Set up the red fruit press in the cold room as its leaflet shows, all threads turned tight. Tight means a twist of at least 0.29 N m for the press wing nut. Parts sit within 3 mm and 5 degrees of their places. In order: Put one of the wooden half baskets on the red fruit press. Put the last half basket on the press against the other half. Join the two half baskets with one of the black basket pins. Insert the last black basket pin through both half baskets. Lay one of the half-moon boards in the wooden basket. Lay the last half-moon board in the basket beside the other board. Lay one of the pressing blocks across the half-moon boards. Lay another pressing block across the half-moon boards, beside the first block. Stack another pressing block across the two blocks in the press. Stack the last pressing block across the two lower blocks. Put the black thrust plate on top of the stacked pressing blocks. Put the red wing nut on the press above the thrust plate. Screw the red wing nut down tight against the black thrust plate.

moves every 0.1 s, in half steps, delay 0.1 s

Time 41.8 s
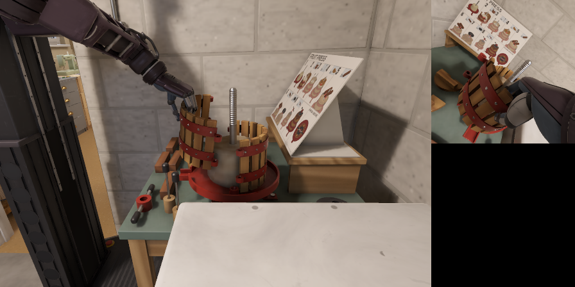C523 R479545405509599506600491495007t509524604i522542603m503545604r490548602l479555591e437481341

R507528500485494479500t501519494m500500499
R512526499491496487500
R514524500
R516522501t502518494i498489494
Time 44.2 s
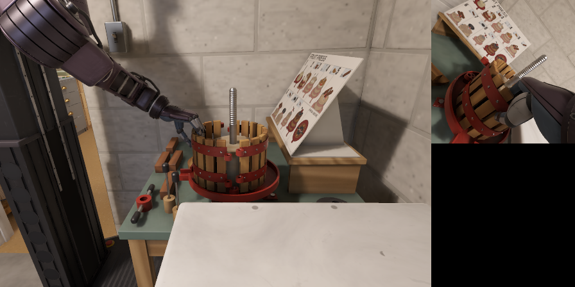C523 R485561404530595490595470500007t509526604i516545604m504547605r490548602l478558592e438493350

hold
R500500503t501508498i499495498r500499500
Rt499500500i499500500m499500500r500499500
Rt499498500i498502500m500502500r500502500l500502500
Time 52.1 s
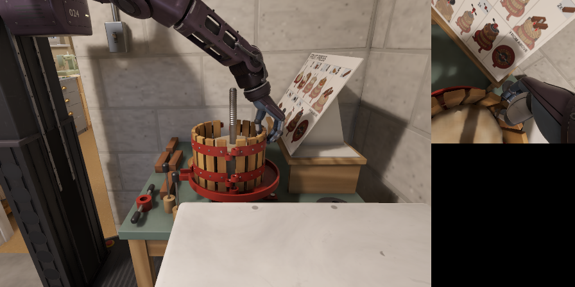C523 R531558401477597499597523506007t513531603i518552605m503550605r490547602l477549592e465474379

Rt502519491i499487495
Ri499488495
Rm500493497
Rt502520491
Rt502522490i500487495
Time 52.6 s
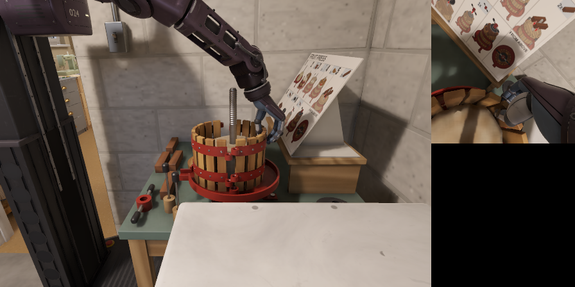C523 R531558401477597499597523506008t513531603i517551605m503550605r490547602l477549592e465474379

R497498502499502498500t503523490i500485495m501491497r500499500l500498500
R497498502499504496500
hold
hold
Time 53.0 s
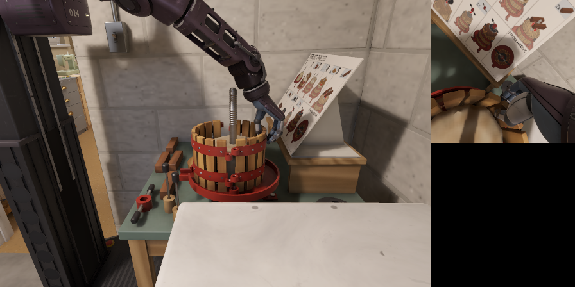C523 R531558401479598499598521504007t513530604i518551605m503550605r490546602l477547592e465473379

Rt502521491i499488495
Rt502520492m500492497
Rt502519492i499489496m500493496
Rt501518493
Ri499490497m501494497
hold
Rt502518493
Ri499490496
R501498502500502500500t502517493
hold
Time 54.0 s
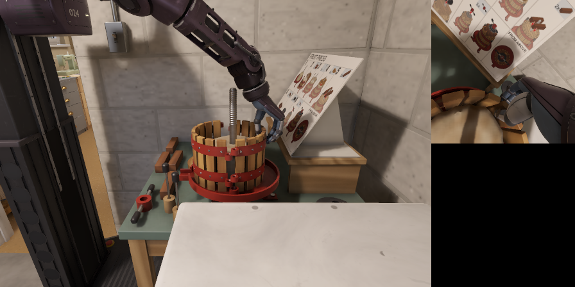C523 R531558401479598499598521504008t513530604i518551605m504550605r490546602l477547592e465473379

R500498503500502500500
hold
Rt502519493m500493497
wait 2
Rt501510497i500495499m500496499
Rt500500499i500499500m501500500
Rt500498500i500502500m500502500r500502500l500502500
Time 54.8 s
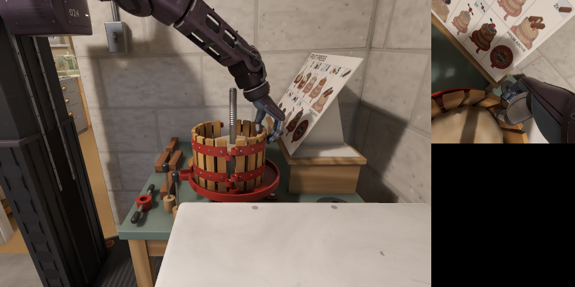C523 R531558401479598500598521503009t513529604i518551605m503550605r490546602l477547592e465473379

Rt500496500i500504500m500504500r500505500l500505500
Rt500493500i500509500m500509500r500512500l500511500
Rt500492500i500506500m500507500l500510500
Rt500494500r500508500
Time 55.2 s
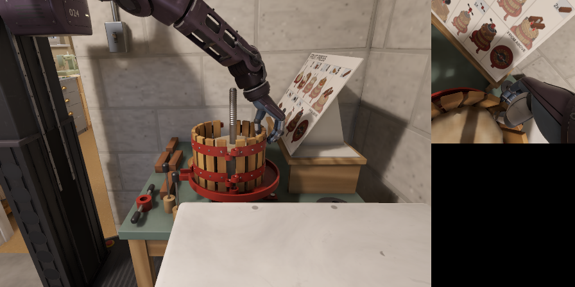C523 R531558401479598500598521503020t512524604i518557605m503556605r490553602l477554592e465473379

Rt500498500l500505500
hold
hold
hold
hold
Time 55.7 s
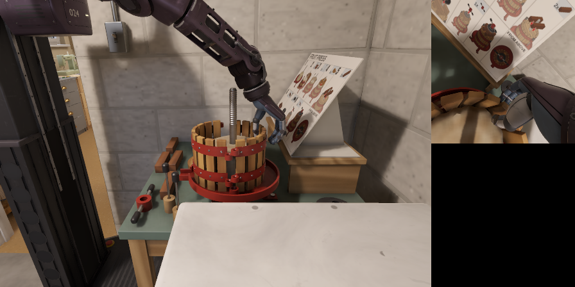C523 R531558401479598500598521503026t512520604i518559605m503558605r490559602l477560592e465473379

R498480501t500499500i500501500m500501500r500501500l500501499
R498460501
R497448500l500501500
R497442502
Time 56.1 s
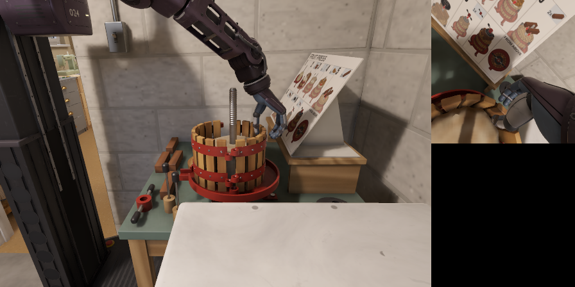C523 R531550401479598499598521503027t512519604i518559605m503559605r490560602l476562592e466468376

R497426502
R497408502
R491398501499500498500
R480398502499498496500
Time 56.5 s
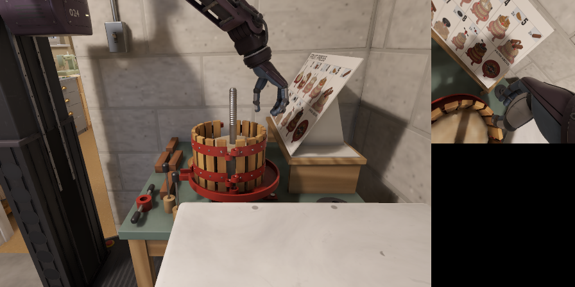C523 R530531401481598499598519503027t512519604i518559605m503559605r490560602l476562592e465455369

R445418502502496489500e463440430
R412442500502492482500e448458412
R394456501503490476500e441474412
R387460503503490476500e435482418
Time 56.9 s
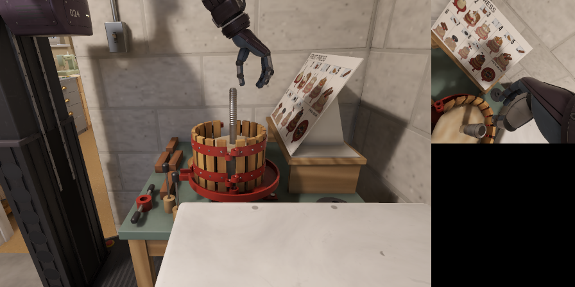C523 R513518401495600500600505509027t512519604i518560605m503559605r490560602l476562592e455445353

R389464505503490476500
R391470505503492476500
R399492502504492478500
R411524502503492481500
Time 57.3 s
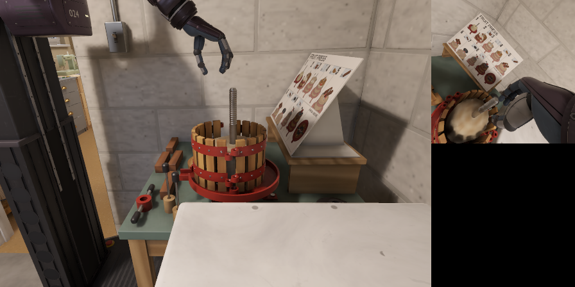C523 R491514401513599502598486515027t512519604i518560605m503559605r490560602l476562592e441447338

R436560503502494486500
R463584504e497558500
R483594504500498497500e509552509
R491596504
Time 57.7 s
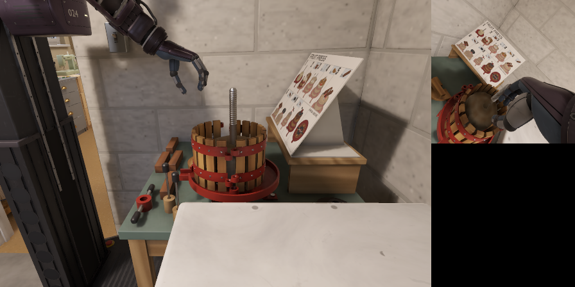C523 R485529401519598504597481517027t512519604i518560605m503559605r490560602l476562592e439460337

R494592502
R496580501
R496550501
hold
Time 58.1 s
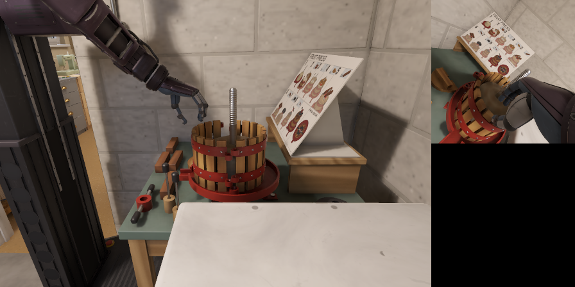C523 R484546401519598504597481517027t512519604i518560605m503559605r490560602l476562592e440471340

R500500503
hold
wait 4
R501500502
hold
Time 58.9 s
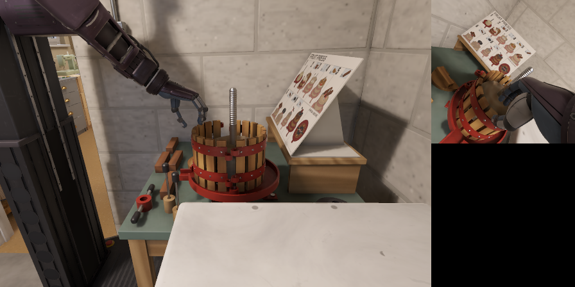C523 R484546401519598504597481517027t512519604i518560605m503559605r490560602l476562592e440471340

hold
hold
R500514503e506504505
R501530504
R501540504
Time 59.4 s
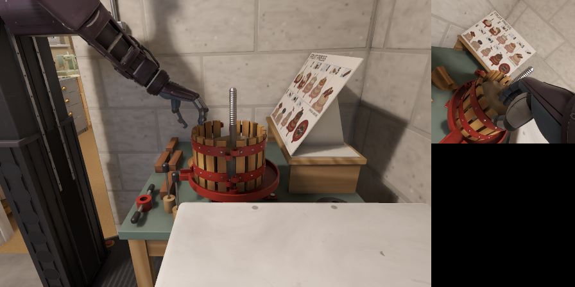C523 R484548401519598504597481517027t512519604i518560605m503559605r490560602l476562592e441472341

R500542503
R498540501
R498532501
R500518503
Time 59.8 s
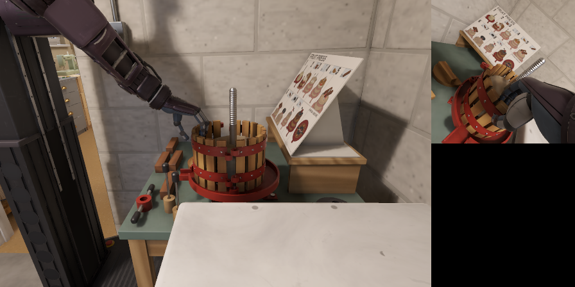C523 R484557401518598504597481517027t512519604i518560605m503559605r490560602l476562592e441478343

R500506503
hold
hold
Rt500505500i500495500m500495500r500495500l500495500
hold
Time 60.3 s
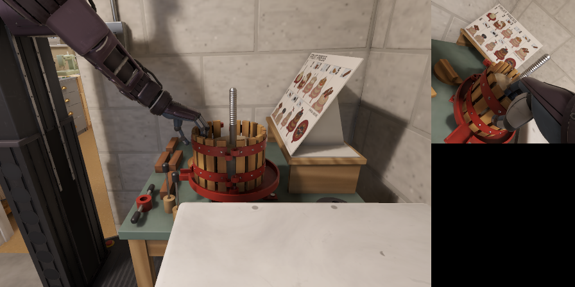C523 R484558402519598504597481517026t512520604i518559605m503559605r490559602l476561592e441478343

Ri500495500m500495500l500495500
Rt500504500i500495500m500495500r500495500l501494500
Rt500503500i500495500m500495500r500495500l501494500
Rt500501500i500495500m500495500l500494500
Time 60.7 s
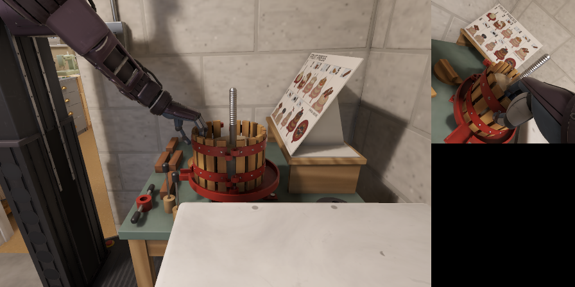C523 R484558402519598504597481517015t512524605i518552605m503552605r490552602l477554592e441478343

Ri500499500m500499500r500494500l500498499
Rt501513496i499495498m500498499l500497499
Rt503525490i499489495m500495497l501497499
Rt504532485i499484493m500493496r500495498l501498500
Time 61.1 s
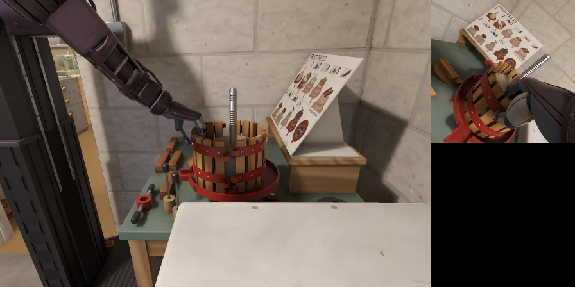C523 R484558402518598504597481517009t513528604i517550605m503548604r490548603l477551592e441478343

R501498504499502498500r500494497l501498500
R502498506499508498500i499482492m501493497l500498500
R502498510500514500500l500497499e512504514
R502498510500516500500t503528487
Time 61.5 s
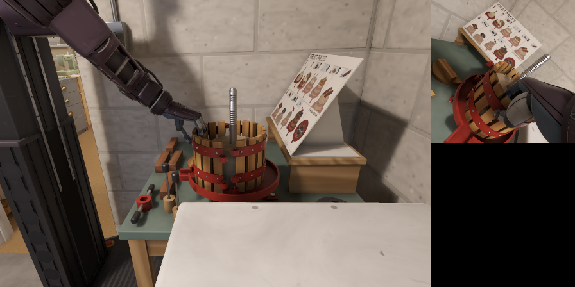C523 R484558403519598503597481512008t513528604i514549604m504548604r489548602l477551592e443479345

R503498508500512500500t502527487i503484493m500494497
Rt502526488i503485494m500495498r501495498
Rt502525489i503486495m500496498l500498500
Rt501523490i501487495r501496498l499498500
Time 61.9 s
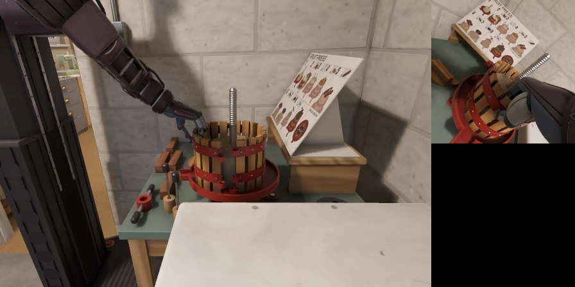C523 R485558403519598502598481507008t514528604i517549605m504548604r490548602l477551592e444480346

Rt501522491i501487495
Rt500521491i500488495
Rt500520492m500497498l499497499
Ri500489496m500497499r500496499
hold
R498498501499498498500t499521492
R499498498500492500500
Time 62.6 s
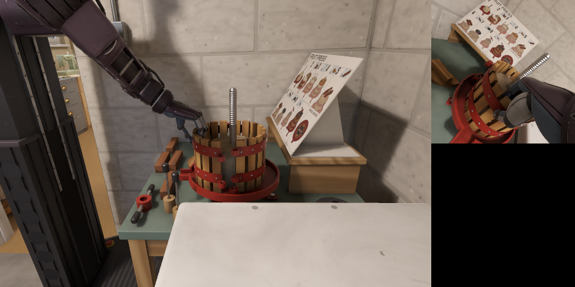C523 R485558403519598502598481508008t514528604i517550605m504548604r489548602l477551592e444480346

R500498497500488500500
R503498498502486499500
R506498498502490499500t498519492r501496498
R510498500t497513496i500492497m500499500l500499500
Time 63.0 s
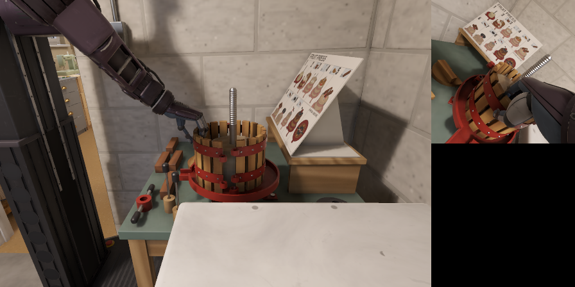C523 R486558402518598504597481517008t514528604i517550605m504547604r489547602l476550591e442478344

R510498503t496512496
Rr500498499
Rm500499499
hold
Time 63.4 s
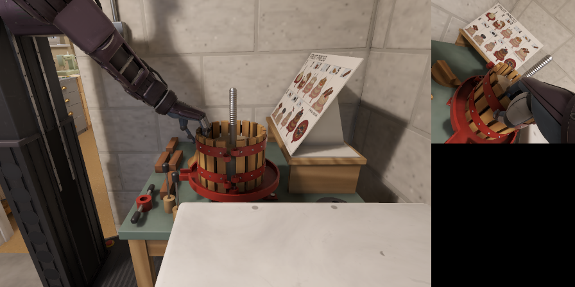C523 R487558403518598504597481517009t513527604i518550605m503548604r490547602l476550592e443478345

Rt497515495
Ri500491497
Rt498516494m500498499
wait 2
R504498502499494498500
R510498503499490498500
R513498501
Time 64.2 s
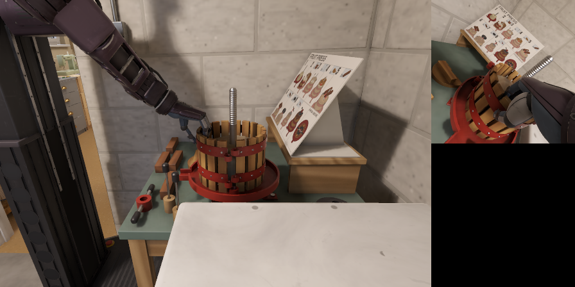C523 R488558403519598505596481521009t513527604i518550605m503548604r490547602l476550592e443478345

R514498502500498500500
hold
R504498502
hold
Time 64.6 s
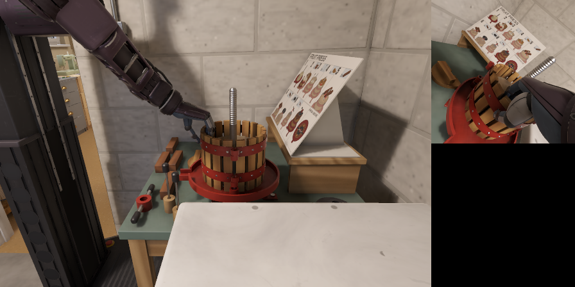C523 R490558403518598505596481521009t513527604i518550605m503548604r490547602l476550592e444477345

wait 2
Rt498508498i499495499m500499500r500499499l500499500
Rt500501500i500499500m500499500r500499500l500499500
Rt500498500i500502500m500502500r500502500l500502500
R498500501t500496500i501504500m500505500r500504500l500504500
Rt500493499i500509499m500510500r500513500l500510500
Rt500493500r500510500l500508500
Rt500497500i499505500l500507500
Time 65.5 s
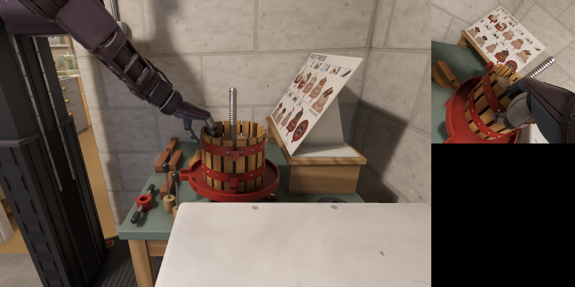C523 R490558403519598505596481521021t513522604i518556605m503554605r489555602l477556592e444477345

Ri499501500l500503500
hold
Ri500499500m500501501
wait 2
R500482503e504482495
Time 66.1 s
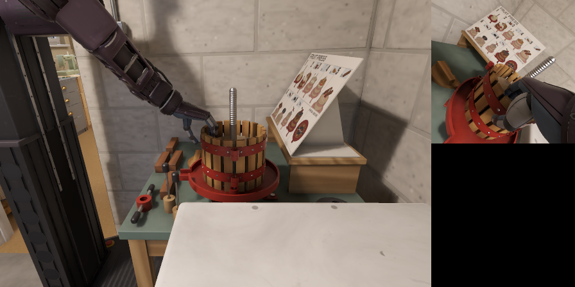C523 R490558403519598505596481521026t513520604i518559605m503559606r489559602l477561592e444477345

R500462503e503470490
R498440501e499460484
R498426501e488460476
R498418501e482462474
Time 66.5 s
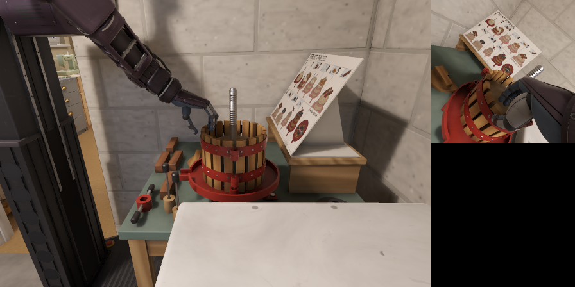C523 R490547402519598505596481521026t513520604i518558605m503559606r489559602l477561592e443470342

R500416503
R500418503
R500424503
R500444503
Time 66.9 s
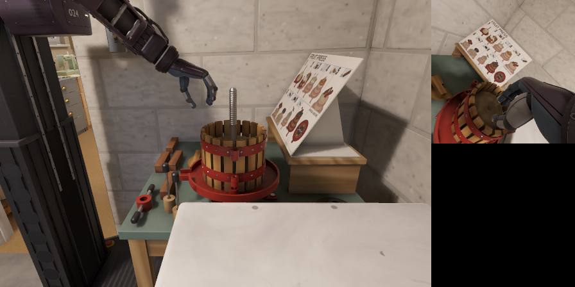C523 R490529402519598505596481521026t513520604i518558605m503559606r489559602l477561592e440461338

R500468503
R500486503
hold
hold
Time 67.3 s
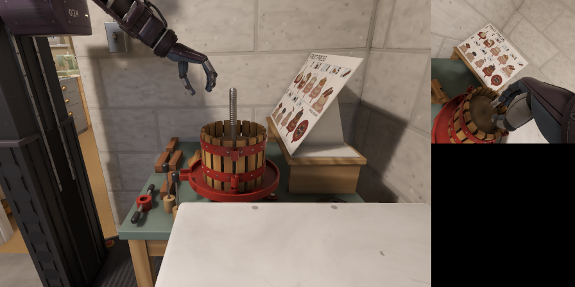C523 R490525403519598505596481521026t513520604i518558605m503559606r489559602l477561592e440458337

hold
Rt500497501i500505501m500502500r500499500
R498498501t500488502i501514502m500509501r500491496l501495499
Rt500477501i502524500m501520501r501478480l504482491
Rt500474498i502524498m502526500r502475462l506471473
R500500503t500480497m502522499r501484463l505477465
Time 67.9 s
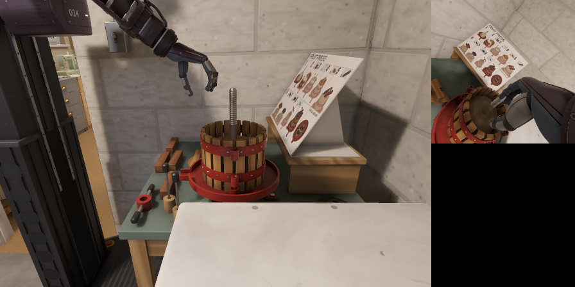C523 R490525402519598505596481521057t513504606i519576607m504572607r491543591l479549587e439458337

Ri501509498r500496475l501491469
Rr500501488l500499482
Rr500501496l500500495
R498500501t500505501i500493501m500495499r501500497l500500497
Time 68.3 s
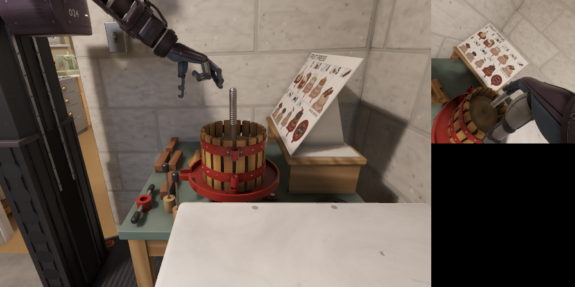C523 R490525402519598505596481521081t513490603i520589604m505589606r491533557l482532552e439458337

R490510497500500503500t500511501i500486501m500489499e496500498
R480520492498500504500t500514501i500487501m500489500e493500493
R476524490499500506500t500513500i500489500m500487500
R476524490499500506500t500512500i500489500m500488500
